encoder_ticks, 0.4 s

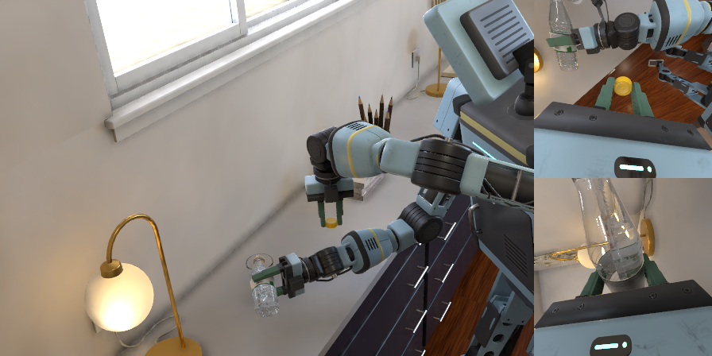R joints 30 4 -15 74 146 5 130, 660 -164 114, 98 17 -3, -3 -4 -100, 59. L joints 123 -14 -112 59 -57 79 147, 462 -124 306, 0 0 -100, -99 16 0, 30. Torso joints 504. Camera 777 1030 1079, -13 -87 -47, -97 20 -11
2394,2091,1878,2886,3710,2104,3529,59,3448,1886,772,2718,1400,2952,3717,30,504

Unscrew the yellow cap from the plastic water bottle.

2392,2091,1878,2892,3715,2105,3533,53,3448,1886,772,2719,1400,2952,3718,16,504
